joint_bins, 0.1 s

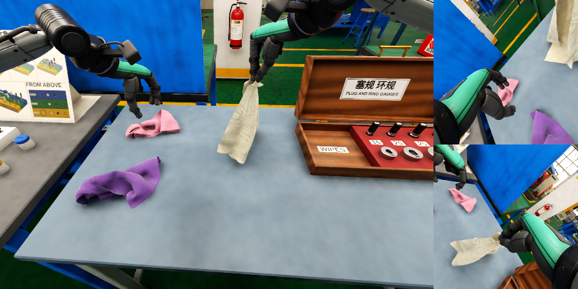R joints 102 41 -76 97 77 -64 25, 587 -58 249, 13 8 -99, 82 55 15, 0, tips 16 43 124, 24 49 125, 7 45 124, -10 43 56, -22 41 51. L joints 96 63 -77 107 75 -68 29, 558 220 173, 0 0 -100, -96 29 0, 50, tips 15 -14 124, 24 -79 125, 6 -79 126, -10 -40 66, -22 -39 59. Torso joints 230. Base. Head 4 36. Camera 149 6 444, 72 6 -70, 7 -100 -1

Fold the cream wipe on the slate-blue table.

130 131 132 133 130 126 129 0 128 128 128 128 128 128 128 128 128 128 128 128 128 128 128 128 128 128 128 128 128 128 133 128 128 128 128 128 128 128 128 128 128 128 128 128 128 128 128 128 128 128 128 128
